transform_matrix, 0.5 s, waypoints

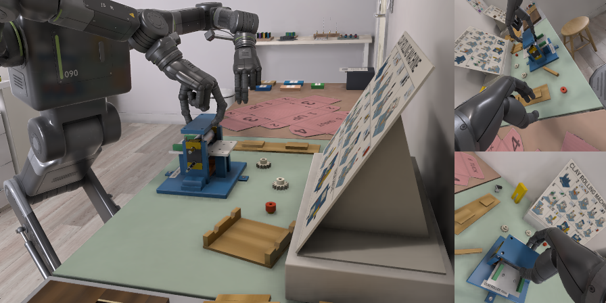R 460 84 142, 2 0 -100, 87 49 1, 47, tips 15 14 124, 24 76 125, 7 76 125, -10 40 58, -20 38 54. L 328 346 122, 0 0 -100, -71 71 0, 26, tips 15 -26 124, 24 -67 125, 6 -67 125, -10 -40 66, -21 -39 59. Base. Camera 1171 -513 402, -69 64 -34, 70 72 -5
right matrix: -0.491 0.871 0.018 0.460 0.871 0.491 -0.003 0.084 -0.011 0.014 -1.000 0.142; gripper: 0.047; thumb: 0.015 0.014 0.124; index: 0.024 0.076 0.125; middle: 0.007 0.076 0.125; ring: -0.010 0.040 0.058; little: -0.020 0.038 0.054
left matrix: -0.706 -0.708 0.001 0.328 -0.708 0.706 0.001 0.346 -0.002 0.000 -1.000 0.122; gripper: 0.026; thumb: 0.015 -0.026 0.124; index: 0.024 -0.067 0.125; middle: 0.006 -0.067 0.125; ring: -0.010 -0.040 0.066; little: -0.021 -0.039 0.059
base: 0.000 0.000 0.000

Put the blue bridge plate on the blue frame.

right matrix: -0.491 0.871 0.018 0.460 0.871 0.491 -0.003 0.084 -0.011 0.014 -1.000 0.127; gripper: 0.032; thumb: 0.018 0.050 0.115; index: 0.022 0.059 0.121; middle: 0.005 0.059 0.120; little: -0.019 0.038 0.055
left matrix: -0.706 -0.708 0.001 0.328 -0.708 0.706 0.002 0.346 -0.002 0.000 -1.000 0.122; index: 0.024 -0.067 0.126; ring: -0.010 -0.040 0.065
